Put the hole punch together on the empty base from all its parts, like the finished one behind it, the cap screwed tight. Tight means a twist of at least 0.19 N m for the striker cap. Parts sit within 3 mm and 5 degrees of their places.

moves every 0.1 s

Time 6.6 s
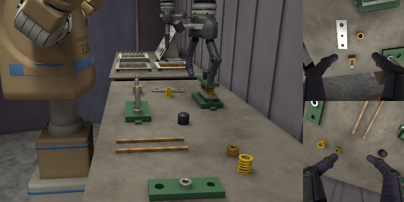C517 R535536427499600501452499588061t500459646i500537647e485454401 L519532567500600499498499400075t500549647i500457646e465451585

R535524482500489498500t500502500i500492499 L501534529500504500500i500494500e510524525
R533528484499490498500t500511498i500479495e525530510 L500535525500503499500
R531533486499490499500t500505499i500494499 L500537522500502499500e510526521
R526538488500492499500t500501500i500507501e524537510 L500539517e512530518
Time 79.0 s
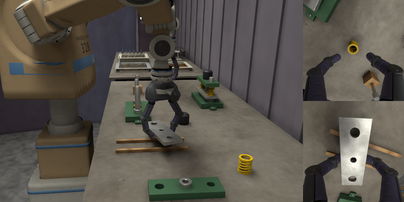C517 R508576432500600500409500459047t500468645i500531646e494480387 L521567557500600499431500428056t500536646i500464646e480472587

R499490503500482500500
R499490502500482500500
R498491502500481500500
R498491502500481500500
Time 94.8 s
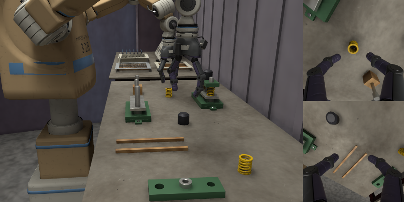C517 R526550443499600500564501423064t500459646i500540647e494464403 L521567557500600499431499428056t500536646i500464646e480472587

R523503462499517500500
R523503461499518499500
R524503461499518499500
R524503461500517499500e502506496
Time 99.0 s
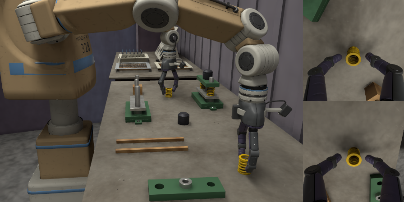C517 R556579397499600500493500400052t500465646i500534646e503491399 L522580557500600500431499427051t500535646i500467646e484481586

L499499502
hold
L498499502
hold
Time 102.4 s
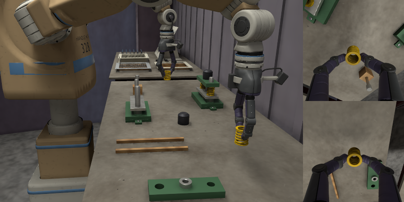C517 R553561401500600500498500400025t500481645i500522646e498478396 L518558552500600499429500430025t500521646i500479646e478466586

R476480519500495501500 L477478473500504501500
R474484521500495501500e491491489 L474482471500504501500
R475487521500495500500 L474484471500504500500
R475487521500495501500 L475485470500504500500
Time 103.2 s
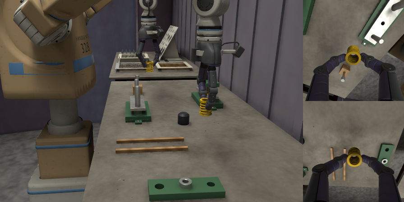C517 R533549417500600499511499401024t500481645i500522646e489467389 L498545527500600500421500438025t500521646i500479646e475457575

R476486522501495500500e493487503 L473499470
R478488519500496500500e493486505 L476505474
R482490515500497501500 L482507480
R487493511500497501500 L488506486
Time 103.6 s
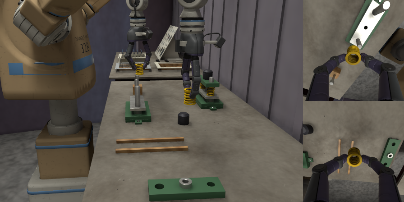C517 R525545425500600499517499402024t500481645i500522646e486462389 L489546516500600500420500440025t500521646i500479646e476457566

R491495508 L492503491
L495501496
R497498503 L497499500499501500500
L498499501
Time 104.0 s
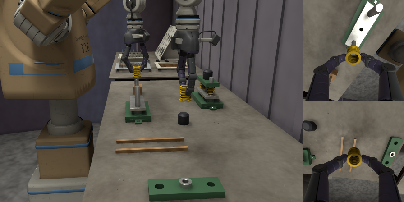C517 R523544427499600499519500402024t500481645i500522646e486461390 L487547514500600500420499440025t500521646i500479646e477457564

hold
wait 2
R499498500
hold
hold
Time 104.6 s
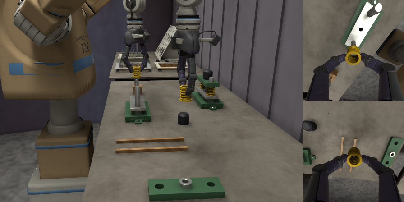C517 R523544427499600500519500402024t500481645i500522646e486461390 L487547514500600499419499441025t500521646i500479646e477457565

R499499501
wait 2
R499498501
L499499501
L499501501
L499503501
L498505501
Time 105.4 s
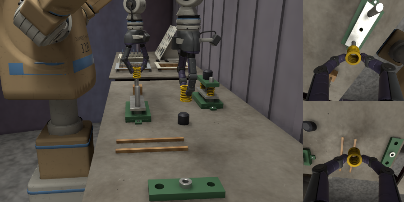C517 R523544427499600500519500402024t500481645i500522646e486461390 L487549514500600499419499441025t500521646i500479646e477458565

L498505501
L498505501
L498505501
L499505501
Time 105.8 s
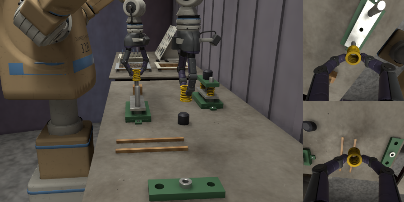C517 R523544427499600500519500402024t500481645i500522646e486461390 L487551514499600499419499441025t500521646i500479646e478459564

L499505501
L499504501
L498505501e501501497
L498505501
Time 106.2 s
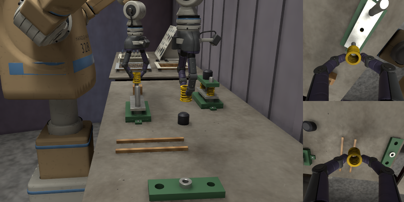C517 R523544427499600500519500402024t500481645i500522646e486461390 L487554514500600499419499441025t500521646i500479646e479460564

L498505501
L499505501
L499505501
L499505501
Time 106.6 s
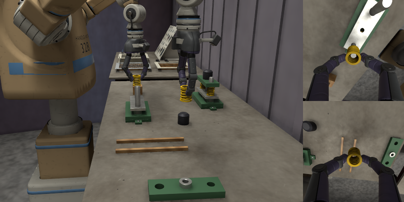C517 R523544427499600500519500402024t500481645i500522646e486461390 L487556514499600499419499441025t500521646i500479646e480462563

L498505501
L498505501
L499505501
L499504501
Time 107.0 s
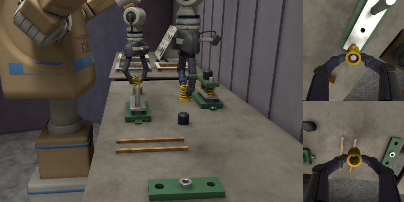C517 R523544427499600500519500402024t500481645i500522646e486461390 L487559514499600499419499441025t500521646i500479646e481463562

L499504501
L499505500
L499505500
L498504501
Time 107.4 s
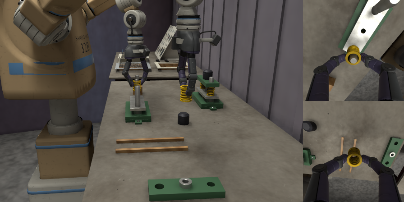C517 R523544427499600500519500402024t500481645i500522646e486461390 L487561514500600499419499441025t500521646i500479646e482465562

L497505501
L498505501
L499504501
L499504501
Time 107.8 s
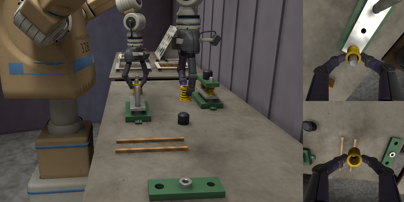C517 R523544427499600500519500402024t500481645i500522646e486461390 L487564514500600499419499441025t500521646i500479646e483466561

L498505501
L498505501
L499505501
L499505501
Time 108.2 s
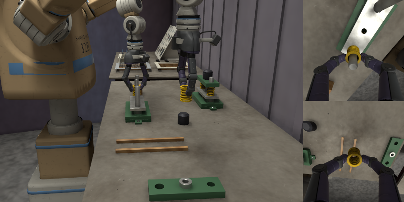C517 R523544427499600500519500402024t500481645i500522646e486461390 L487566514499600499419499441025t500521646i500479646e484468561

L499504501
L499504501
L499504500
L499504500
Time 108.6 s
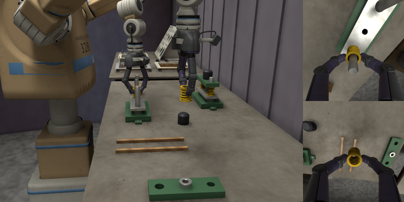C517 R523544427499600500519500402024t500481645i500522646e486461390 L487569514499600499419499441025t500521645i500479646e484470560

hold
Rt500514495i500477491 L499499501
hold
L499499501
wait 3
Lt500489496i500517494
Lt500496499i500507498
Lt500501500i500499500
Lt500503500i500497500
Lt500504500i500495500
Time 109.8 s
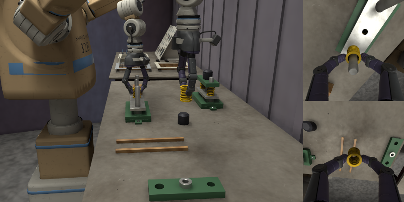C517 R523544427499600500519500402024t500481646i500522646e486461390 L487569514500600499419499441029t500523646i500477646e484470560

Lt500509500i500491500
hold
Lt500505500i500495500
hold
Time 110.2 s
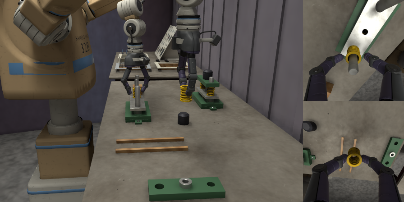C517 R523544427499600500519500402024t500481646i500522646e486461390 L487569514500600499419499441046t500531646i500469646e484470560

hold
R496498504 L499494501
R493499509500499500500 L499488501
R489498516500497500500 L499477501
R485498523500496500500 L498469502
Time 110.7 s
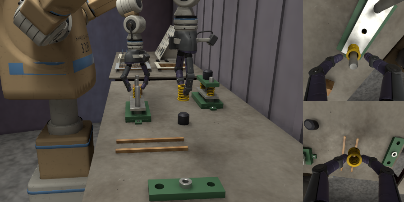C517 R521544430499600500521500402024t500481646i500522646e486461391 L487564514500600499419499441046t500531646i500469646e483467561

R481498529500496500500 L497461503
R479498532500496500500 L496460507501499500500
R479498533500495500500 L497471519501498501500
R479498534500495500500 L497486532500497501500
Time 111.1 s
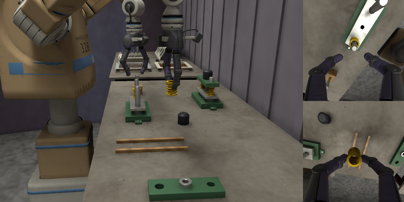C517 R514544442500600499527499404024t500481646i500522646e488459397 L486550517500600500420500440046t500531646i500469646e477458567

R480498534500495501500 L497496541500496501500
R480498534500495501500 L497499544500496500500
R479498533501495500500 L497500545501496500500
R479497533501496500500e502494525 L496500545501496500500e484501538
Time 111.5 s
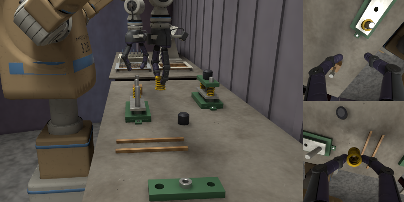C517 R506543456499600499534499406024t500481646i500522646e491457407 L486549535500600499424499436046t500531646i500469646e473459584

R480497532501496500500 L496499543501496500500
R479498533500495500500 L496499543500496500500
R479498533500495500500 L497499543500496500500
R479498533501495501500 L497499542501496500500
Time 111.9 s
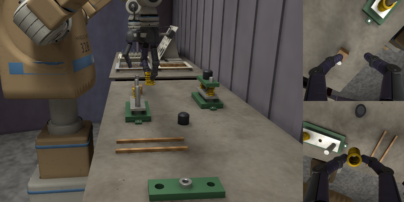C517 R498543470500600499540499408024t500481646i500522646e491455419 L485549553500600498427499431046t500531646i500469646e465461601

R480501532501496501500 L497500542501496500500
R481505529500497500500 L497503539501496500500e478506524
R484507524 L498511527501497500500e486503513
R486506519 L498517514
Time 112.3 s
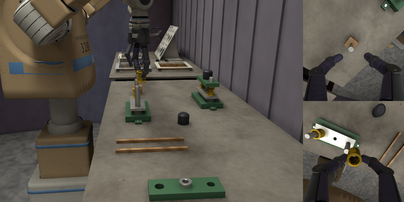C517 R491545483499600498544499410024t500481646i500522646e491456431 L484552569500600499431499427046t500531646i500469646e456463611

R491505512 L499516504
R495503507 L500510500
R497501503 L499504499
R497499501501500500500
